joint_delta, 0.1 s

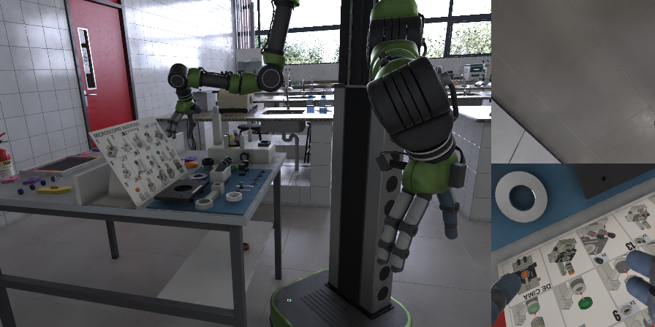R joints 24 6 94 -28 -110 -56, 466 -433 199, 26 -4 -96, 85 47 21, 83, tips 0 -51 146, 12 50 146, -12 50 147. L joints 41 33 50 -27 -113 -45, 441 593 176, 0 0 -100, -100 0 0, 126, tips 0 75 145, 12 -74 147, -12 -74 147. Torso joints 819. Base. Camera 889 856 438, -47 -84 -27, -87 50 -4

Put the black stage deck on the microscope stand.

R427504460471486519499t500500500i500500500m500500500 L500502497500501501500 B500500500
